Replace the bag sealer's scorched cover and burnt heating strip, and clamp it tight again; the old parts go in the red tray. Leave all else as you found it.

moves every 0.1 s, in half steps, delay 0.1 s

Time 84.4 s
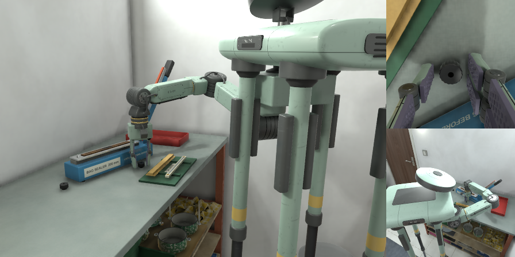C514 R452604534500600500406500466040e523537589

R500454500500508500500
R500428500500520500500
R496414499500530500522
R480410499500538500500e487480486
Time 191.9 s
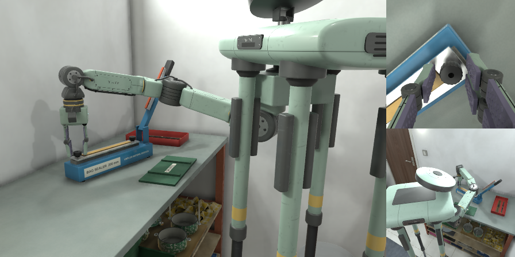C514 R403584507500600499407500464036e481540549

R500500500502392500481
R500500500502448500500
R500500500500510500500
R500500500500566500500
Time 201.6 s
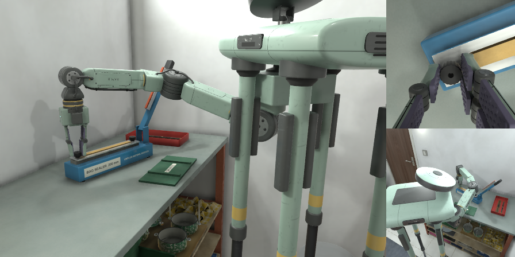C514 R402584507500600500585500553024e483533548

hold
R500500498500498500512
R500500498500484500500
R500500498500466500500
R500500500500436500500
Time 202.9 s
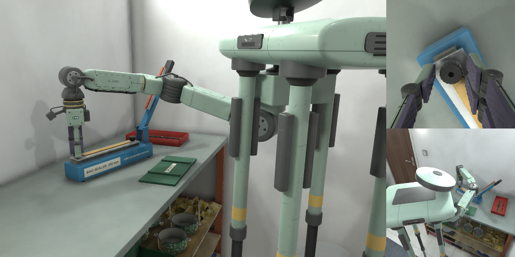C514 R403584507500600500449500586036e482537549

R500500500500398500500
R500500500500394500500
R500500500500394500500
R500500500500394500500
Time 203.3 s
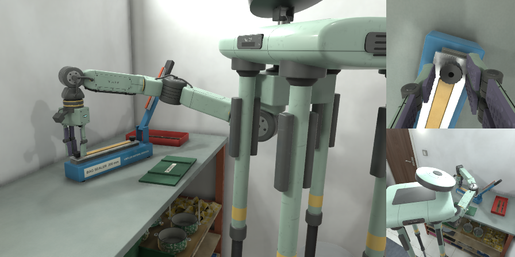C514 R403584507500600500403500524036e481538549

R500500500500408500481
R500500500500454500500
R500500500500514500500
R500500500500562500500
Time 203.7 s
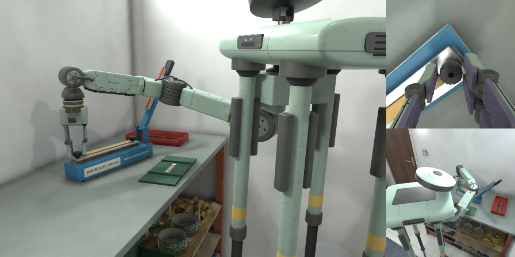C514 R403584507500600500403500477027e481540549

R500500500500590500500
R500500500500602500500
R500500500500604500500
R500500500500606498490e500498498
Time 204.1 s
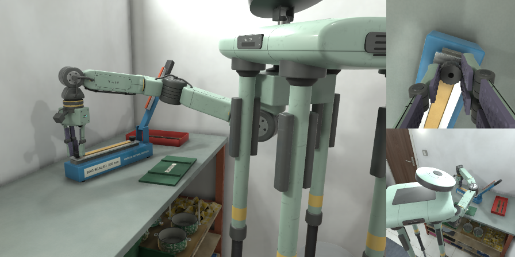C514 R403584507500600499410500543024e481538549

R500500500500604498500
R500500500500604500500
R502500500500604500500
R502500500500604500500
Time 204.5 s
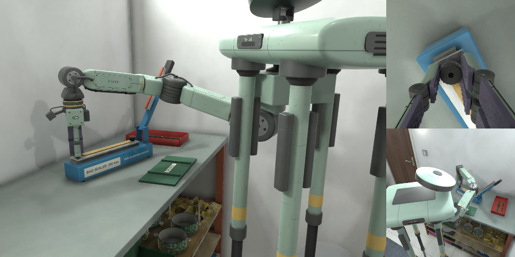C514 R403584507500600500467500594024e482537549

R502500500500604498500
R502500500500606498500
R502500499500604500500
R502500499500604500500
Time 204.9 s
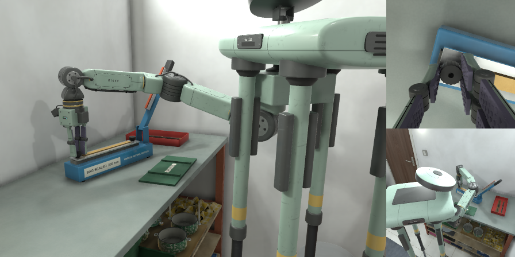C514 R402585507500600500544500590024e482535548

R502500499500596500500
R500500498500562500500
hold
hold
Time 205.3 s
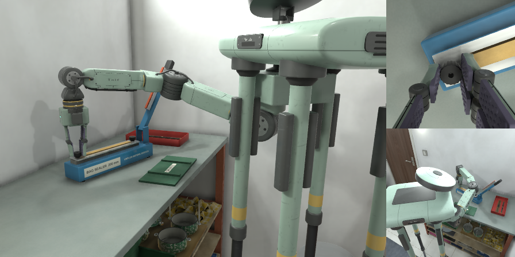C514 R402585507500600500585500553024e483533548

hold
R502500499498484500512
R502500499498464500500
R500500500500430500500
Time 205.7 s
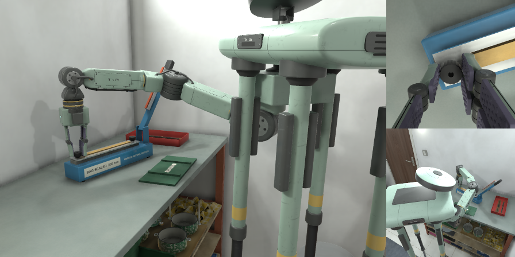C514 R403585507500600500580500559028e483533548

R500500500502398500500
R500500500500386500500
R500500500500380500500
R500500500500384500500
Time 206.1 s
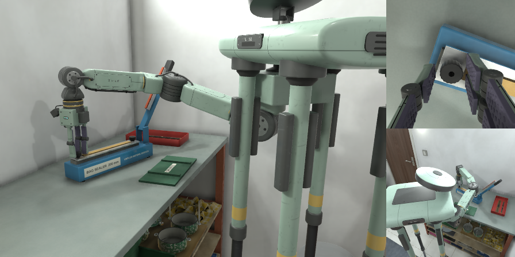C514 R403584507500600500518500598036e482535548

R500500500500384500500
R500500500500382500500
R500500500500382500500
R500500500500382500500
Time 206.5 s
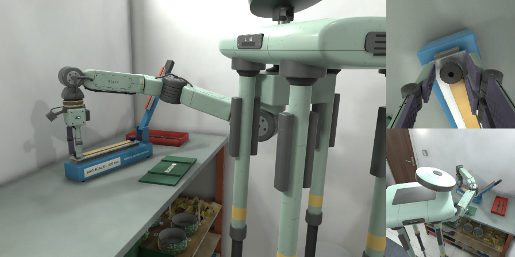C514 R403585507500600500435500576036e482537549

R500500500500380500500
R502500500500380500500
R502500500500382500500
R500500502500384500500
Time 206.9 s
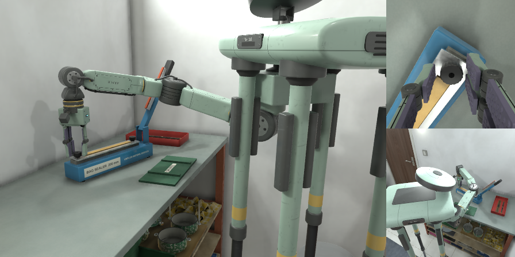C514 R403584507500600500400500497036e481539549

R498502501500382500500
R500502500500382500500
R500500500500394500481
R500498500500446500500
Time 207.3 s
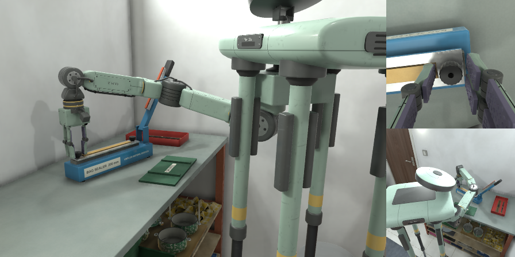C514 R403585507500600500439500421036e481541549

R500500500500512500500
R500500500500566500500
R500500500500602500500
R500500500500614500500
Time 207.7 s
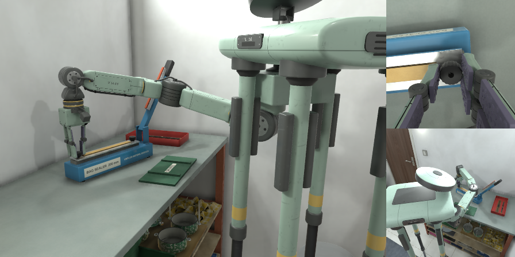C514 R403585507500600500425500434024e481541549

R500500500500618500500
R500500500500618500490e500500500
R500500500500618500500
R500500500500616500500
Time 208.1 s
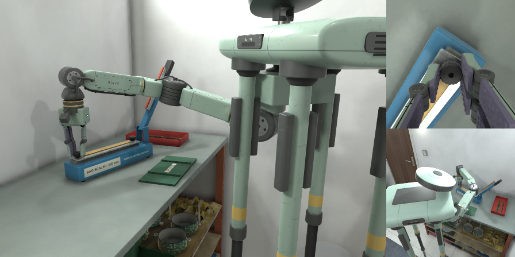C514 R403585507500600500401500516024e481540549

R500500500500618500500
R500500500500618498500
R500500500500618498500
R502500500500620500500
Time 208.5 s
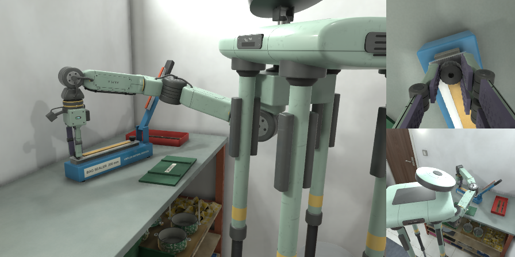C514 R403585507500600500451500587024e481538549

R502500500500612500500
R502500500500586500500
R500500500500482500500
hold
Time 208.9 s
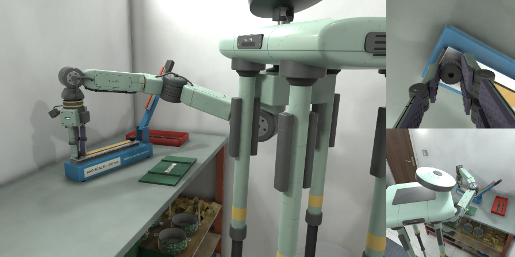C514 R403585507500600500514500599024e482536549

hold
hold
hold
R500500500500518500500
R500500500500540500500
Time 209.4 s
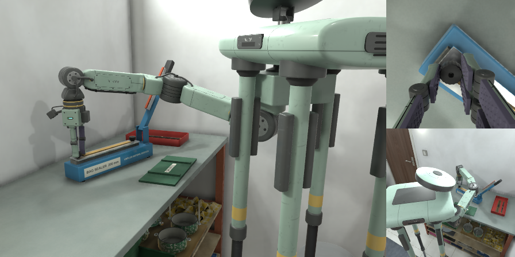C514 R403585507500600500495500600024e482537549

R500500500500550500500
R500500500500552500500
R500500500500550500500
R500500500500550500500
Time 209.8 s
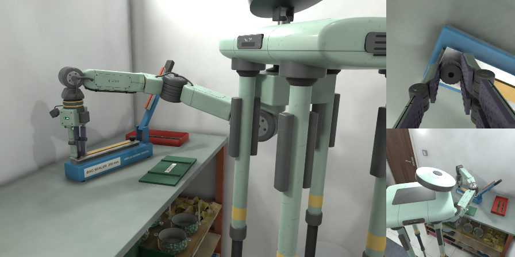C514 R403585507500600500526500597024e482536549

R500500500500550500500
R500500500498548500500
R500500500500530500500
R500500500500514500500
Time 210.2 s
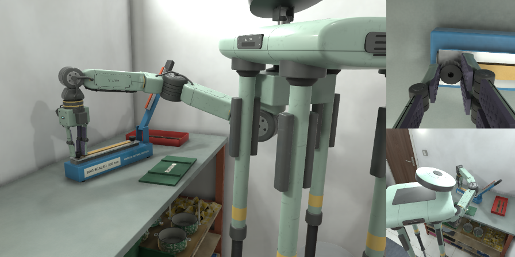C514 R403585507500600500558500582024e482535548

hold
hold
R500500500500502500516
hold
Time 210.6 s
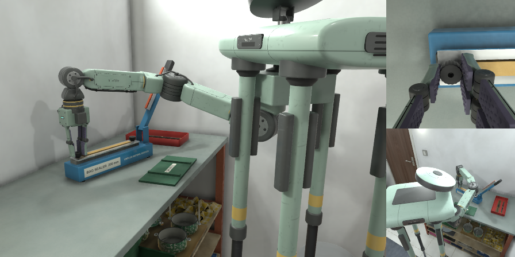C514 R403585507500600500562500579024e482535548

hold
hold
hold
hold
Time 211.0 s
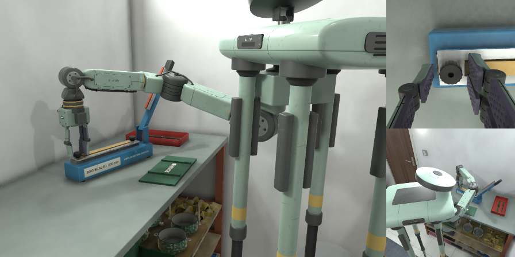C514 R403585507500600500562500578040e482535548

R500488500
R502466500
R506458508500486500500
R514470518500462500500
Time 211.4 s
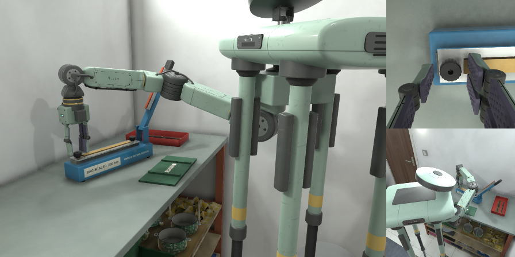C514 R403581507500600500562500578040e483533548

R523484533500436500500
R529494540500418498500
R534498546500408498500
R534502544500408500500
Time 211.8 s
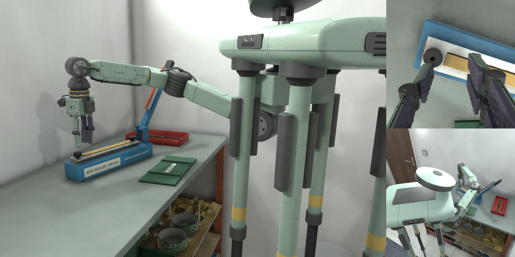C514 R407577513500600500523500597040e487532554

R534502546500406500500
R533500548500406498500
R534500546500408498500
R534500546500406498500
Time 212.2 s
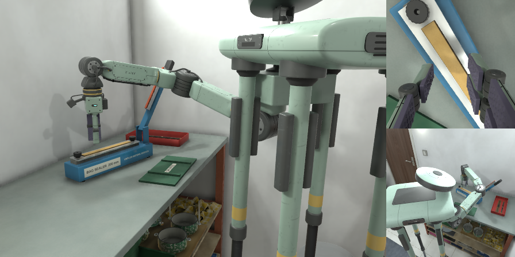C514 R415577523500600500454500589040e493534565

R534500546500406498500
R533500548500406500500
R534500546500406500500e538500536
R535500548500404498500e541494533
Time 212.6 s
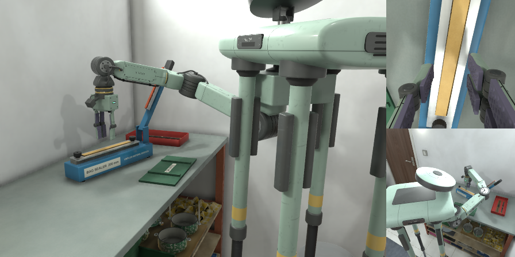C514 R422577534499600500407499537040e501536574

R534500546500408498500
R534500546500406498500e540504531
R534500546500406500500e543490527
R534500546500404500500e543496527
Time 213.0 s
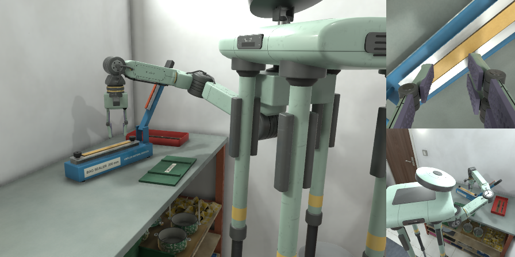C514 R430577544500600500406500467040e510536581

R532500545500406498500
R531500543500412498500e538496520
R528502538500426500500e535486515
R522500528500444500500
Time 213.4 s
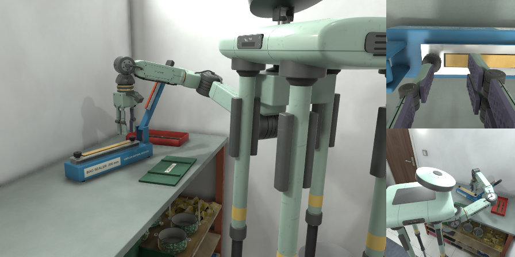C514 R437577554500600500449500414040e519536587

R511500515500466500500
R502500507500486498500
hold
hold
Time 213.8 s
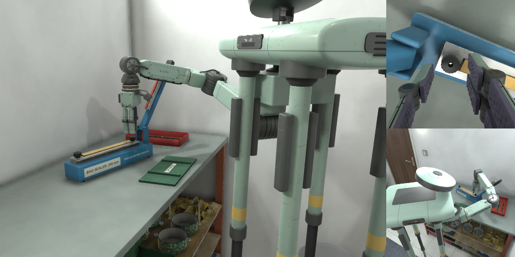C514 R440577558500600500475500403040e523536589

hold
R500516500
R500532500
R500536502
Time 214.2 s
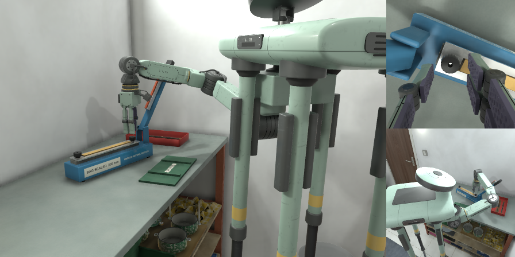C514 R440578558500600500475500403040e522536589

R501530502
R502518500
hold
hold
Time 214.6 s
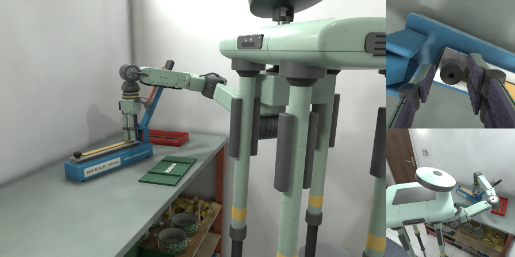C514 R440584558501600500475500403040e523539590

R498500500500500502477
hold
R500500500
hold
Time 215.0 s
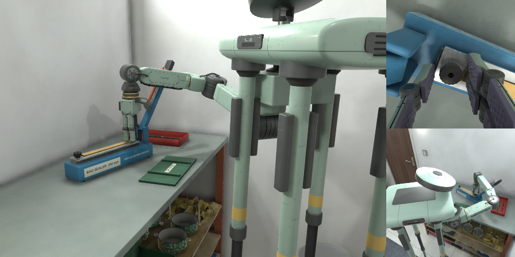C514 R440585558500600500475500403035e523539590

hold
hold
hold
hold
